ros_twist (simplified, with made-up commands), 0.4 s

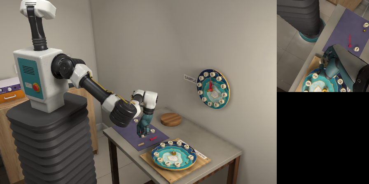R 212 -445 907, -49 -44 -75, 26 75 -61, 12, tips 18 27 107, 19 64 109, 6 45 62, -10 42 56, -22 42 51. Base. Camera -828 -1084 1729, 77 49 -41, 53 -85 -4

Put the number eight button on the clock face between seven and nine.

twist: {linear: {x: 0.018, y: -0.088, z: -0.030}, angular: {x: 0.79, y: -0.11, z: 1.12}}
gripper: {position: 0.000}
thumb: {thumb_x: 0.000, thumb_y: 0.000, thumb_z: 0.000}
index: {index_x: 0.000, index_y: 0.000, index_z: 0.000}
middle: {middle_x: 0.000, middle_y: 0.000, middle_z: 0.000}
ring: {ring_x: 0.000, ring_y: 0.000, ring_z: 0.000}
little: {little_x: 0.000, little_y: 0.000, little_z: 0.000}
cmd_vel: {linear: {x: 0.000, y: 0.000}, angular: {z: 0.000}}
